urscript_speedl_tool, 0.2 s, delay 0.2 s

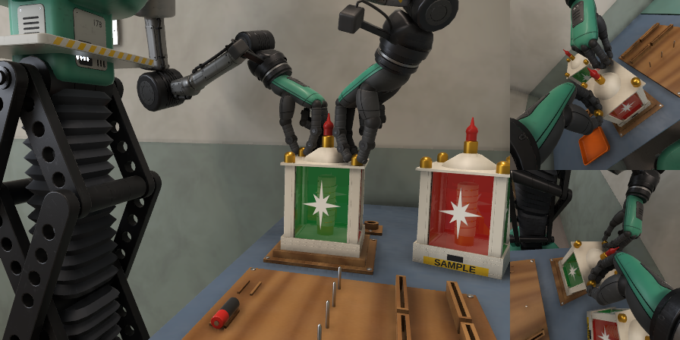R 153 54 612, 0 100 0, -42 0 91, 9, tips 16 34 124, 24 58 125, 5 59 124, -10 42 57, -22 41 51. L 87 55 746, 1 100 -1, -89 1 45, 9, tips 15 -34 124, 24 -59 125, 6 -59 124, -10 -42 56, -22 -42 51. Base. Camera 1028, 0 13 99, 100 0 0

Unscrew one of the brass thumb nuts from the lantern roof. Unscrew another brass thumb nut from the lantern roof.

speedl(in_tool([-0.002, -0.002, -0.004, -0.12, -0.14, 1.20]), a=5) # right
rq_move(214) # right
set_thumb([-0.005, -0.012, 0.001]) # right
set_index([0.001, 0.009, 0.002]) # right
set_middle([0.000, 0.009, 0.000]) # right
set_ring([0.000, 0.000, 0.000]) # right
set_little([0.000, 0.000, 0.000]) # right
speedl(in_tool([0.003, -0.006, -0.003, -0.17, 0.11, 1.13]), a=5) # left
rq_move(215) # left
set_thumb([0.000, 0.013, 0.002]) # left
set_index([0.001, -0.007, 0.001]) # left
set_middle([0.000, -0.015, 0.001]) # left
set_ring([0.000, 0.000, 0.000]) # left
set_little([0.000, 0.000, 0.000]) # left
set_base([0.000, 0.000, 0.00])
